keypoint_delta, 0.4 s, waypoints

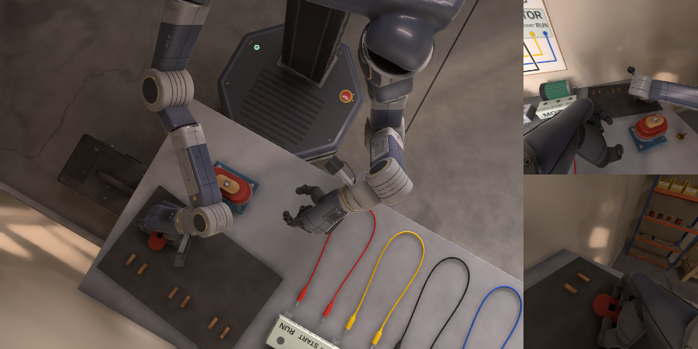R -255 1435 -4, -18 92 -36, -90 0 43, 23, tips 17 20 107, 17 72 108, 6 44 72, -10 40 64, -22 39 58. L 65 1249 68, -49 82 29, 49 -2 87, 25, tips 15 -19 124, 15 -75 126, 7 -44 74, -10 -40 66, -22 -39 60. Base. Camera 1440, 0 99 10, 100 0 0

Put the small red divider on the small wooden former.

R499497499487500508514500494t500506499i501494499m500500496r500500495l501501497 L500500500t500499500i500500500m500500500r500500500l500500500 B500500500
